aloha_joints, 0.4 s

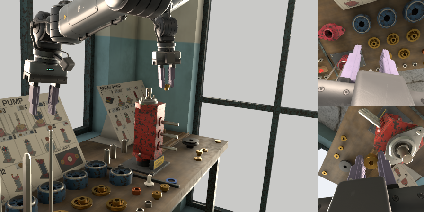R joints 74 42 -123 127 -64 -31 16, 232 -213 322, -6 -6 -100, 42 90 -8, 26. L joints -43 6 -2 127 9 -81 -7, 200 275 276, 6 7 -100, -7 -99 -7, 36. Torso joints 737. Base. Camera -564 612 452, 70 -69 -18, -70 -72 7
[-0.750, 0.108, -0.038, 2.223, 0.150, -1.419, -0.117, 0.38, 1.298, 0.733, -2.142, 2.212, -1.120, -0.546, 0.281, 0.27, 0.737, 0.000, 0.000, 0.000]

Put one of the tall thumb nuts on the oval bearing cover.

[-0.750, 0.107, -0.036, 2.224, 0.149, -1.419, -0.118, 0.38, 1.372, 0.523, -2.105, 2.219, -1.174, -0.467, -0.002, 0.21, 0.736, 0.000, 0.000, 0.000]
